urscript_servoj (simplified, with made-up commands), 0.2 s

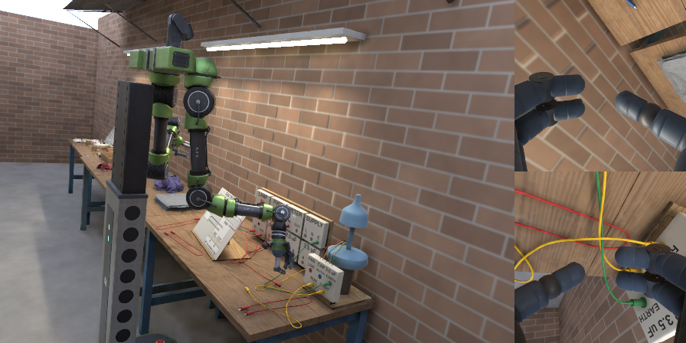R joints 29 0 89 -31 -91 -51, 429 -478 124, 34 -16 -92, 84 49 23, 24, tips 0 -21 129, 12 20 130, -12 20 130. L joints 58 -4 140 0 -105 -91, 361 504 419, 75 -1 -66, -48 69 -55, 24, tips 0 21 130, 12 -20 131, -12 -20 131. Torso joints 822. Base. Camera -534 -1635 808, 54 82 -19, 84 -52 13
right: servoj([0.5143, -0.0006, 1.5591, -0.5457, -1.5826, -0.8966])
right: rq_move(207)
right: set_thumb([0.000, -0.021, 0.129])
right: set_index([0.012, 0.020, 0.130])
right: set_middle([-0.012, 0.020, 0.130])
left: servoj([1.0203, -0.0724, 2.4405, 0.0014, -1.8290, -1.5798])
left: rq_move(207)
left: set_thumb([0.000, 0.021, 0.130])
left: set_index([0.012, -0.020, 0.131])
left: set_middle([-0.012, -0.020, 0.131])
set_torso([0.822])
set_base([0.000, 0.000, 0.0000])

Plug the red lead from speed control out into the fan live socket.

right: servoj([0.5134, -0.0002, 1.5587, -0.5464, -1.5833, -0.8978])
left: servoj([1.0210, -0.0717, 2.4392, 0.0018, -1.8287, -1.5801])
left: set_index([0.012, -0.021, 0.131])
set_base([0.001, 0.001, 0.0001])
